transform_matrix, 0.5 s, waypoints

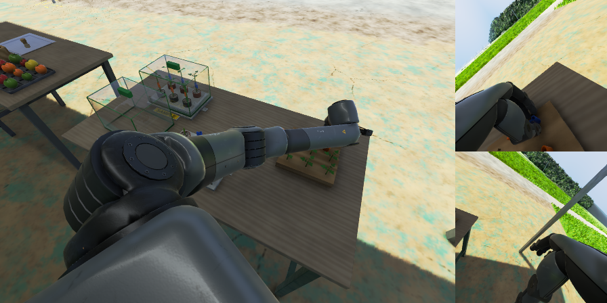R 514 -304 1319, 0 0 -100, 100 0 0, 96, tips 17 -13 122, 29 106 123, 6 107 125, -18 107 121. L 767 250 851, 0 0 -100, -92 -40 1, 18, tips 17 -29 124, 25 -64 125, 6 -64 125, -13 -40 67. Base. Head 52 50. Camera 98 60 1446, 40 50 -77, 78 -62 0
right matrix: 0.000 1.000 0.000 0.514 1.000 0.000 0.000 -0.304 0.000 0.000 -1.000 1.319; gripper: 0.096; thumb: 0.017 -0.013 0.122; index: 0.029 0.106 0.123; middle: 0.006 0.107 0.125; ring: -0.018 0.107 0.121
left matrix: 0.397 -0.918 -0.004 0.767 -0.918 -0.397 -0.005 0.250 0.003 0.006 -1.000 0.851; gripper: 0.018; thumb: 0.017 -0.029 0.124; index: 0.025 -0.064 0.125; middle: 0.006 -0.064 0.125; ring: -0.013 -0.040 0.067
base: 0.000 0.000 0.000
head: 0.899 0.873

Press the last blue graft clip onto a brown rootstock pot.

left matrix: 0.405 -0.914 -0.004 0.767 -0.914 -0.405 -0.006 0.250 0.004 0.006 -1.000 0.851; gripper: 0.000; thumb: 0.017 -0.036 0.124; index: 0.024 -0.054 0.125; middle: 0.006 -0.053 0.125; ring: -0.013 -0.040 0.066
